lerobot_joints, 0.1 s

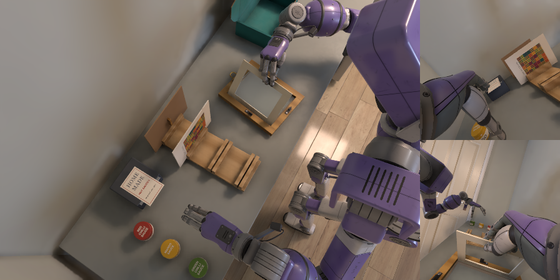R joints 76 52 -43 103 132 -62 -48, 445 -74 951, -24 63 -74, 22 78 59, 0, tips 15 40 124, 25 53 126, 6 54 125, -10 33 65. L joints 14 36 55 137 63 -77 -2, 398 412 954, 42 0 -91, -91 0 -42, 96, tips 15 12 123, 21 -106 124, 4 -106 125, -13 -107 122. Torso joints 350. Base. Camera 336 469 1806, 19 -29 -94, -86 -51 -2
{"right_j1.pos": 76.0, "right_j2.pos": 51.9, "right_j3.pos": -43.0, "right_j4.pos": 102.7, "right_j5.pos": 132.3, "right_j6.pos": -62.1, "right_j7.pos": -48.3, "right_grip.pos": 0, "right_thumb_x.pos": 15.2, "right_thumb_y.pos": 40.1, "right_thumb_z.pos": 124.4, "right_index_x.pos": 25.4, "right_index_y.pos": 52.8, "right_index_z.pos": 126.0, "right_middle_x.pos": 5.9, "right_middle_y.pos": 53.8, "right_middle_z.pos": 125.0, "right_ring_x.pos": -9.9, "right_ring_y.pos": 33.4, "right_ring_z.pos": 65.4, "left_j1.pos": 14.3, "left_j2.pos": 35.5, "left_j3.pos": 54.8, "left_j4.pos": 136.8, "left_j5.pos": 62.6, "left_j6.pos": -77.3, "left_j7.pos": -2.0, "left_grip.pos": 100, "left_thumb_x.pos": 15.1, "left_thumb_y.pos": 12.0, "left_thumb_z.pos": 123.1, "left_index_x.pos": 21.1, "left_index_y.pos": -105.7, "left_index_z.pos": 124.2, "left_middle_x.pos": 4.0, "left_middle_y.pos": -106.2, "left_middle_z.pos": 125.3, "left_ring_x.pos": -12.6, "left_ring_y.pos": -106.9, "left_ring_z.pos": 121.5, "t1.pos": 350.0, "forward.pos": 0.0, "left.pos": 0.0, "turn_left.pos": 0.0}

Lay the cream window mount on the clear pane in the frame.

{"right_j1.pos": 76.6, "right_j2.pos": 53.0, "right_j3.pos": -43.3, "right_j4.pos": 104.1, "right_j5.pos": 130.5, "right_j6.pos": -61.8, "right_j7.pos": -47.9, "right_grip.pos": 0, "right_thumb_x.pos": 15.1, "right_thumb_y.pos": 39.8, "right_thumb_z.pos": 124.3, "right_index_x.pos": 24.8, "right_index_y.pos": 54.3, "right_index_z.pos": 126.0, "right_middle_x.pos": 5.3, "right_middle_y.pos": 55.3, "right_middle_z.pos": 125.0, "right_ring_x.pos": -9.9, "right_ring_y.pos": 33.3, "right_ring_z.pos": 65.5, "left_j1.pos": 14.3, "left_j2.pos": 35.5, "left_j3.pos": 54.8, "left_j4.pos": 136.9, "left_j5.pos": 62.6, "left_j6.pos": -77.3, "left_j7.pos": -2.0, "left_grip.pos": 100, "left_thumb_x.pos": 15.0, "left_thumb_y.pos": 12.0, "left_thumb_z.pos": 123.1, "left_index_x.pos": 21.1, "left_index_y.pos": -105.6, "left_index_z.pos": 124.2, "left_middle_x.pos": 4.0, "left_middle_y.pos": -106.2, "left_middle_z.pos": 125.3, "left_ring_x.pos": -12.6, "left_ring_y.pos": -106.9, "left_ring_z.pos": 121.5, "t1.pos": 349.9, "forward.pos": -0.1, "left.pos": 0.2, "turn_left.pos": 0.0}
